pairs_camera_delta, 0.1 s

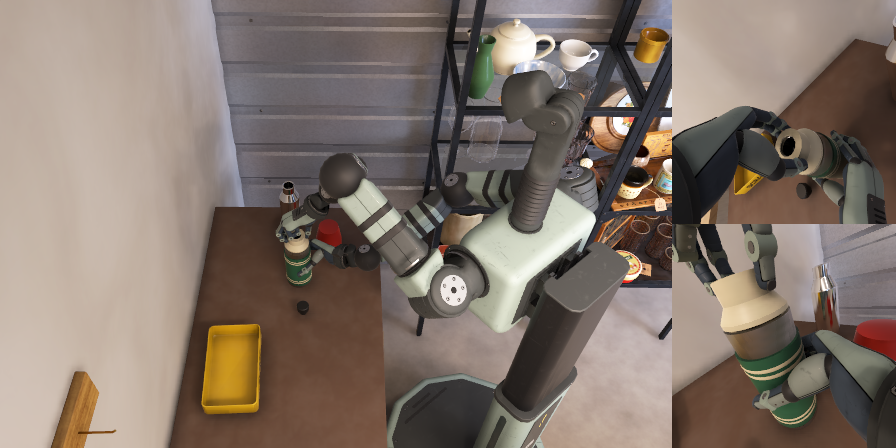R -107 101 1701, -86 51 10, -35 -71 61, 68, tips 13 -2 105, 18 82 106, 4 75 107, -10 76 103. L -103 31 1619, 0 65 76, 99 -9 7, 39, tips 13 -13 104, 20 -64 105, 5 -65 105, -9 -36 47. Base. Camera 1425, 0 -66 -76

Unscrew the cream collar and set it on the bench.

R: position x=+0 y=+0 z=+1 rotation rx=-0.1 ry=+0.2 rz=+0.0 grip=-15 thumb thumb_x=-1 thumb_y=+26 thumb_z=+1 index index_x=+0 index_y=-10 index_z=+2 middle middle_x=+0 middle_y=-12 middle_z=-1 ring ring_x=+0 ring_y=-6 ring_z=+0 | L: position x=+0 y=+1 z=-1 rotation rx=-0.5 ry=-12.9 rz=-14.7 grip=-14 thumb thumb_x=+1 thumb_y=-21 thumb_z=-4 index index_x=-2 index_y=+11 index_z=-2 middle middle_x=+1 middle_y=+12 middle_z=-3 ring ring_x=+0 ring_y=+0 ring_z=+0 | base forward=+0 left=+0 turn_left=+0.0
